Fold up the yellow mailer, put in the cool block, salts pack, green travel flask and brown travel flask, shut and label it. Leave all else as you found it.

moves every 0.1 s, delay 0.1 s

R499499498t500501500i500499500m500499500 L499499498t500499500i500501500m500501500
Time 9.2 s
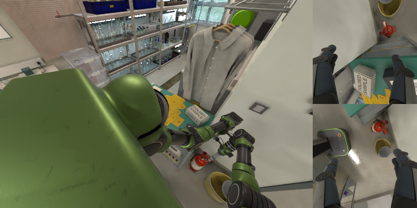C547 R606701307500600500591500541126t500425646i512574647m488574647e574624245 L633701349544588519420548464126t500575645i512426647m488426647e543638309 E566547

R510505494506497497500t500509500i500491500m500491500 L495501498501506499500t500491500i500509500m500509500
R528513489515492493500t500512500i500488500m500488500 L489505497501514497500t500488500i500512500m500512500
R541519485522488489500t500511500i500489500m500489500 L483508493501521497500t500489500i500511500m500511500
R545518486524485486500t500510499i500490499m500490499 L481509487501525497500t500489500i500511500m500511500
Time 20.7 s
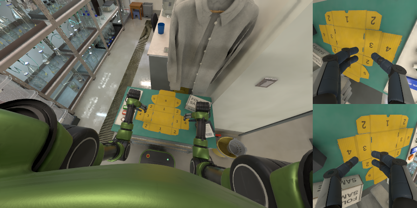C562 R558707328458591507411458515030t500476646i512523647m488523647e555658241 L463707344542591493411542515030t500524645i512477646m488477646e446657260 E506561

hold
hold
hold
hold
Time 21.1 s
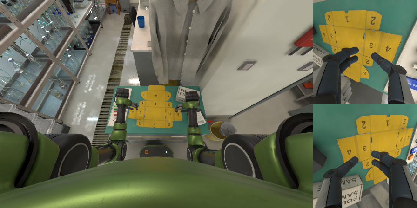C563 R547706334458591503409458505030t500476646i512523647m488523647e553657248 L451706340542591498409542505030t500524645i512477646m488477646e443657254 E500563

hold
R495512490500500501500 L500512489500500499500
R489524481500500503500 L501525479500500497500
R485536471500500504500 L501536469500500496500
R483539468501500505500 L501539466500499495500
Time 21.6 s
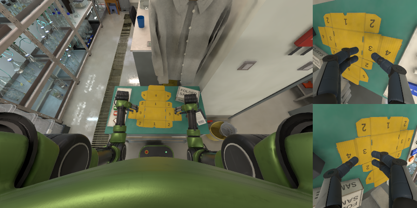C563 R545712330456590502410456505030t500476646i512523647m488523647e553657244 L451712336544590497410544505030t500524645i512477646m488477646e443657251 E500563

R483541467501500505500 L501541466500499495500
R483539469500500505500 L501539468500499495500
R486533475500500504500 L501533473500500496500
R489526481500500503500 L501526479500500497500
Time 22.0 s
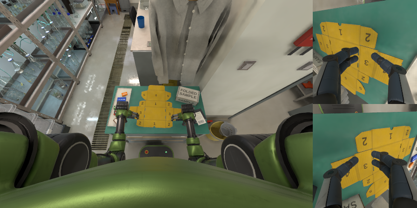C563 R539726320451587503413451505030t500476646i512523647m488523647e553657235 L451726325549587497413550504030t500524645i512477646m488477646e443657241 E500563

R494515488 L500516487
R497507493500500501500
hold
hold
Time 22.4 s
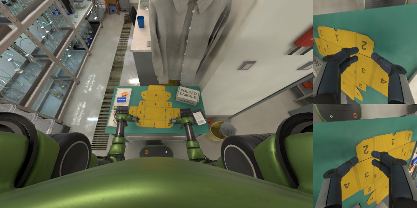C563 R536731316449586503414449505030t500476646i512523647m488523647e554656231 L451731320551586498414551504030t500524645i512477646m488477646e443657237 E500563

R500499500
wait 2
R500499499 L500499498
R500498499
hold
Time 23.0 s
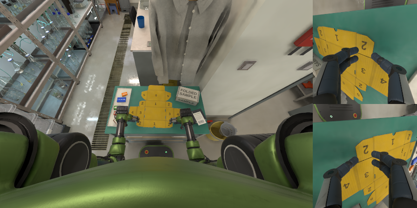C563 R536731316449586502414449505030t500476646i512523647m488523647e554657231 L451731320551586498414551504030t500524645i512477646m488477646e443657236 E500563

hold
hold
R498508499 L502507499
R496515499 L504515499
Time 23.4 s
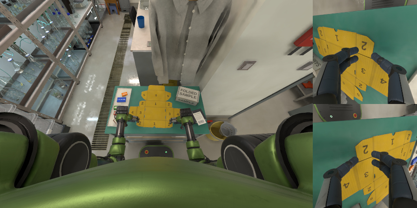C563 R536731316449586503414449505030t500476646i512523647m488523647e554657231 L451731320551586498414551504030t500524645i512477646m488477646e443657236 E500563

R495517499 L505517499
R495513499 L505513499
R494507499 L506506499
R493503499 L508502498
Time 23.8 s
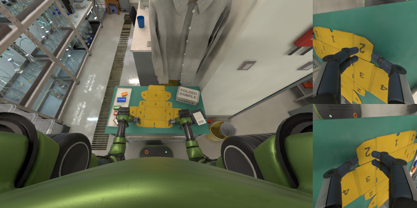C563 R534737316449586502414449505030t500476646i512523647m488523647e554657232 L453737320551586497414551504030t500524645i512477646m488477646e443657237 E500563

R491500499 L510499498
R491498499 L510498498
R492493499500500499500 L508493499500500501500
R493487499500500497500 L507487499500500503500
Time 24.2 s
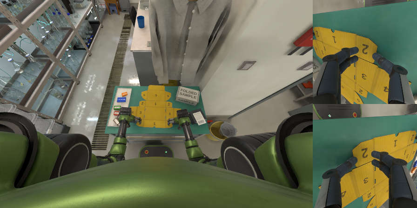C563 R532736316449586503414449505034t500473646i512523647m488523647e554657233 L456736320550586498414550504034t500528646i512477646m488477646e443657237 E500563

R491477500500499493500t500506499 L509478499500500507500t500494499
R487470500500500490500t500508498 L513470498500500510500t500492499
R478468500500500488500t500509498 L522469497501500511500t500491498
R469471500500500489500t500509498 L531472497501500511500t500491498
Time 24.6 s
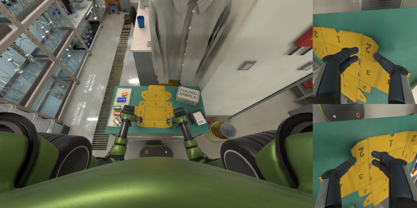C563 R529729316458591502409458505034t500472646i512523647m488523647e555657233 L459728320542591498409542504034t500528646i512477646m488477646e442657236 E500563

R463480501499500492500t500508499 L537480497500500508500t500492498
R464489501499500496500t500506499 L536489498
R487498501t500499500 L514498499t500500501
R513503499500500502500t500496501 L488504500500500498500t500503501
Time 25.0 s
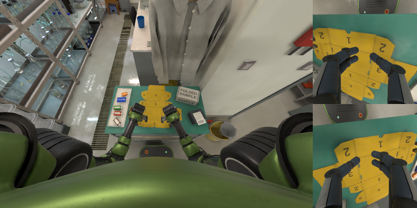C563 R517722317467595502406467505026t500480645i512523647m488523647e556657238 L470722319533595498406533505026t500520644i512477646m488477646e441657238 E500563

R532509497500500506500 L469509500500500494500t500504501
R539513496501500509500 L461513499500500491500
R542519496501500510500 L457519500500500491500
R543523497501500508500 L457522501500500492500
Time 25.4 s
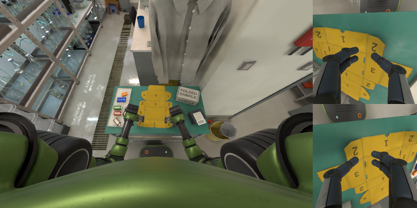C563 R528726316460592502408460505030t500476646i512523647m488523647e556657235 L460726320540592498408540505030t500524646i512477646m488477646e441657236 E500563

R531517498501500505500 L469517501500500495500
R515509499
hold
L500500499
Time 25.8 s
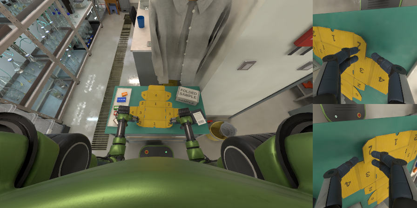C563 R537731316454589502411454505030t500476646i512523647m488523647e554657231 L450731320546589497411546504030t500524646i512477646m488477646e443657236 E500563

hold
hold
hold
R494498500500500499500 L506498499500500501500
